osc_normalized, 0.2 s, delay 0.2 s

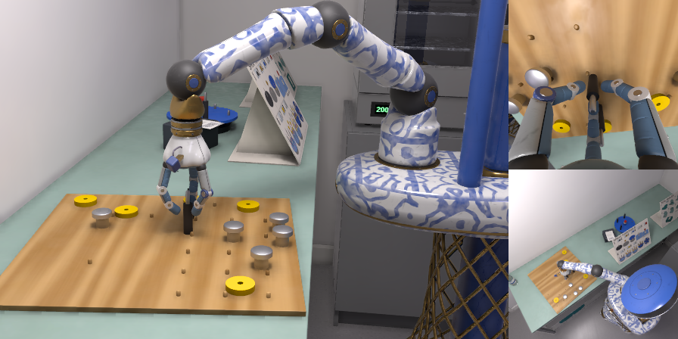R 524 388 68, 0 0 -100, 84 -55 0, 29, tips 0 -22 146, 19 11 147, -19 12 147. Base. Camera 260 1512 530, 11 -94 -32, -99 -13 2

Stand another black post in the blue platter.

[0.000, 0.000, 0.000, 0.000, 0.000, 0.000, 0.71, 0.000, 0.025, 0.000, -0.024, -0.012, 0.000, 0.030, -0.021, -0.001, 0.000, 0.000, 0.000]
